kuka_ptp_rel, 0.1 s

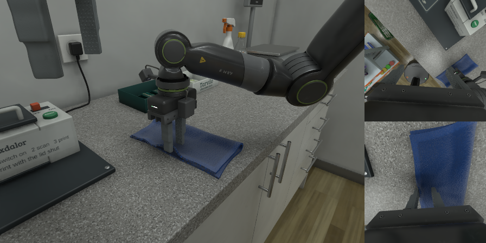R joints 19 18 90 -161 108 -135, 503 -317 26, 0 1 -100, -65 -76 -1, 32. L joints 76 -22 40 4 -111 36, 608 -120 261, 0 0 -100, 0 -100 0, 110. Torso joints 884. Camera 507 129 299, -4 -90 -44, -100 5 0

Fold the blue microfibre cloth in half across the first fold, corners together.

R: PTP_REL {A1 0.17, A2 0.25, A3 0.49, A4 0.32, A5 0.62, A6 0.22}
